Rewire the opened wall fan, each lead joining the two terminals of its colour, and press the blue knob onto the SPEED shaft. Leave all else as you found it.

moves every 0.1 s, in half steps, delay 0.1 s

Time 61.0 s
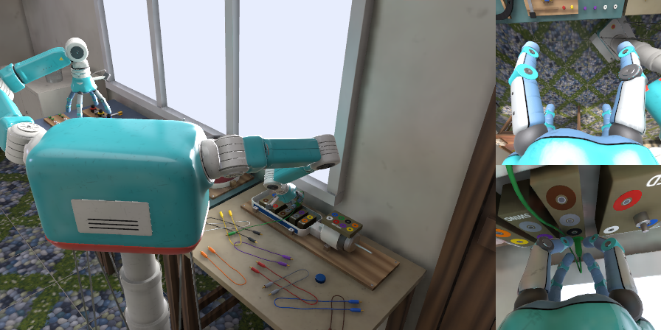C530 R549736590543579544507449586025t500480624i518500623m500519623r481500623e561643526 L361642592500600500600500495126t500573623i573500623m500427623r427500623e302614559

R413474451475500542500
R412490452468500552500t500501500
R416500459466500555500
R418504463463500555500
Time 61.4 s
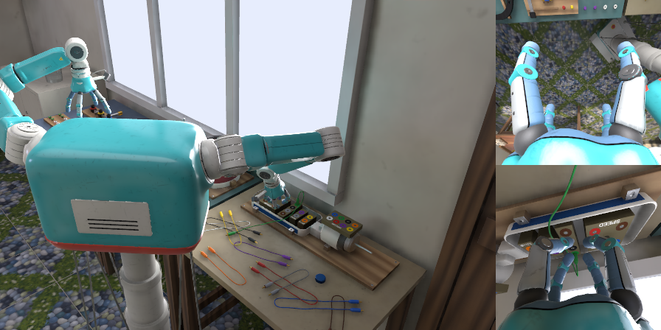C530 R531733580516595526520471594024t500481623i518500623m500519623r481500623e562637524 L361642592500600500600500495126t500573623i573500623m500427623r427500623e302614559

R421506463461500554500
R422508464461502554500
R422510464460502555500
R418516463459500554500
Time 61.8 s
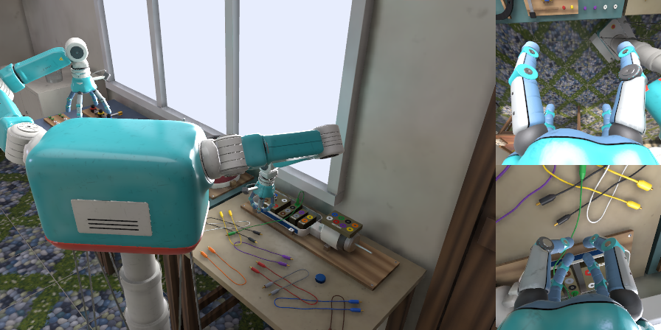C530 R513735572477597499525507597024t500482623i518500623m500519623r481500623e560640527 L361642592500600500600500495126t500573623i573500623m500427623r427500623e302614559

R414522462458500551500
R416534462461500548500
R428548467466500542500
R452552477477500530500
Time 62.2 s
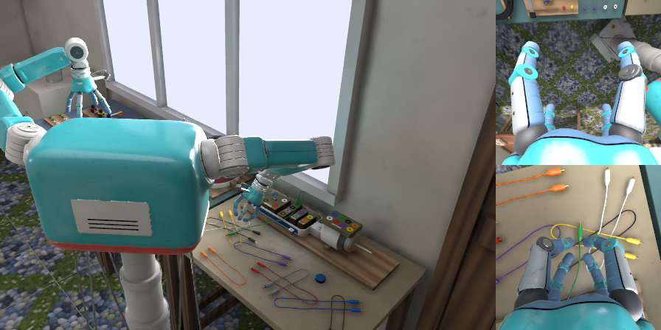C530 R495741564444578473516542589024t500482623i518500623m500519623r481500623e554657531 L361642592500600500600500495126t500573623i573500623m500427623r427500623e302614559

R478542489e472546510
R494526495
hold
R500500497500500500500
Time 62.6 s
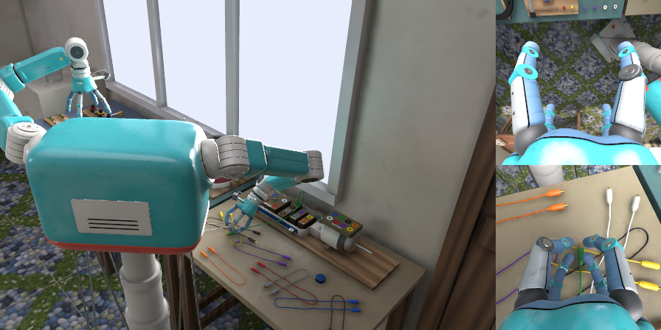C530 R490749561437571468512550586024t500482623i518500623m500519623r481500623e551663532 L361642592500600500600500495126t500573623i573500623m500427623r427500623e302614559

hold
R500498500
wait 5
R500496500
hold
hold
hold
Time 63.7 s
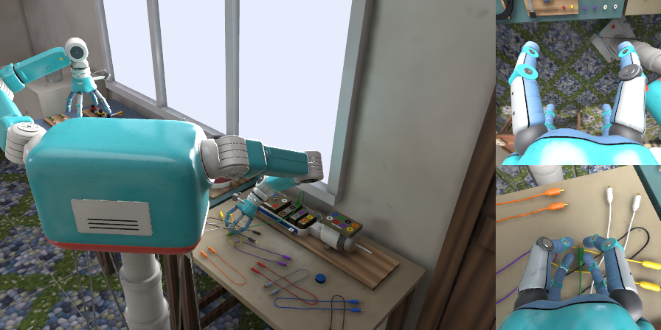C530 R490749562437571467512550586024t500482623i518500623m500519623r481500623e550663532 L361642592500600500600500495126t500573623i573500623m500427623r427500623e302614559

R502506501
R499516504
R498526506
R499530507
R500526503
